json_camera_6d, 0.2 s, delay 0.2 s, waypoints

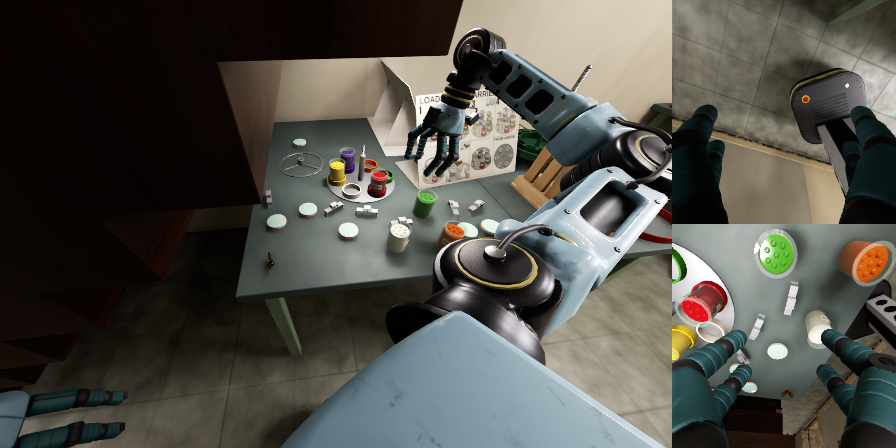R 216 -152 569, -22 74 64, 36 67 -65, 64, tips 18 -40 131, 19 40 131, -19 40 131, -19 -40 131. L -351 270 283, 0 69 72, 89 -33 31, 112, tips 19 66 131, 19 -66 131, -19 -66 131, -19 66 131. Base. Head -47 46. Camera 512, 0 -69 -72
{"right": {"position": [0.216, -0.152, 0.569], "rotation": [0.906, -0.087, 0.414, 0.360, 0.671, -0.648], "gripper": 0.064, "thumb": [0.018, -0.040, 0.131], "index": [0.019, 0.040, 0.131], "middle": [-0.019, 0.040, 0.131], "ring": [-0.019, -0.040, 0.131]}, "left": {"position": [-0.351, 0.270, 0.283], "rotation": [-0.455, -0.640, 0.619, 0.891, -0.329, 0.314], "gripper": 0.112, "thumb": [0.019, 0.066, 0.131], "index": [0.019, -0.066, 0.131], "middle": [-0.019, -0.066, 0.131], "ring": [-0.019, 0.066, 0.131]}, "base": [0.000, 0.000, 0.000], "head": [-0.820, 0.804]}

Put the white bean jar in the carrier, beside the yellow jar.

{"right": {"position": [0.210, -0.134, 0.568], "rotation": [0.908, -0.078, 0.412, 0.353, 0.672, -0.651], "gripper": 0.063, "thumb": [0.018, -0.041, 0.131], "index": [0.019, 0.040, 0.131], "middle": [-0.019, 0.040, 0.131], "ring": [-0.019, -0.040, 0.131]}, "left": {"position": [-0.351, 0.270, 0.283], "rotation": [-0.455, -0.641, 0.619, 0.891, -0.329, 0.314], "gripper": 0.112, "thumb": [0.019, 0.066, 0.131], "index": [0.019, -0.066, 0.131], "middle": [-0.019, -0.066, 0.131], "ring": [-0.019, 0.066, 0.131]}, "base": [0.000, 0.000, -0.001], "head": [-0.818, 0.803]}
